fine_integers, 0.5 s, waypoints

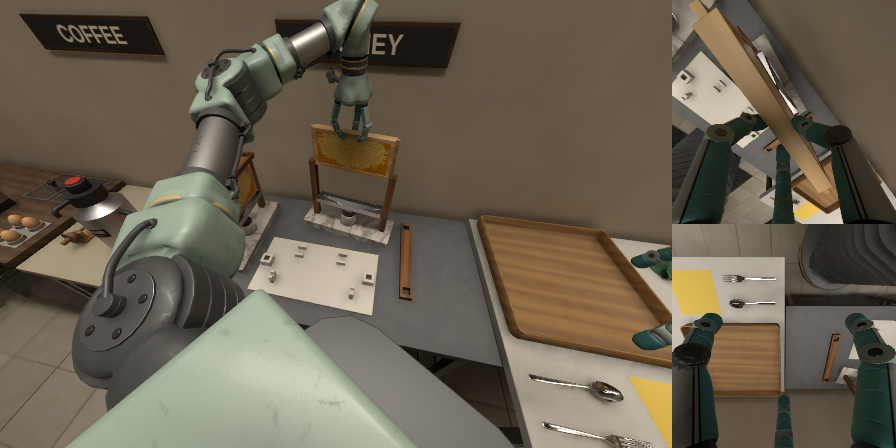R 451 -204 398, 0 0 -100, 0 100 0, 142, tips 0 -82 147, 71 41 147, -71 41 147. L 578 424 390, 11 4 -99, 94 33 12, 34, tips 0 18 149, 22 -16 148, -25 -15 147. Base. Head 41 47. Camera 88 54 675, 51 45 -73, 66 -75 0
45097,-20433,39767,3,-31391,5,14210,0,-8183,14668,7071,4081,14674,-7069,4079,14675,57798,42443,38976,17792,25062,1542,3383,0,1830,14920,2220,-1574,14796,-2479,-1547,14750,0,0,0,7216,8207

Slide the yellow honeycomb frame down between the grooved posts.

45050,-20446,39785,4,-31389,-19,14210,0,-8180,14669,7068,4079,14675,-7068,4079,14675,57795,42418,31325,17799,25069,1532,1903,0,-571,13698,1536,164,14243,-1695,135,14176,9,-10,-3,7214,8207
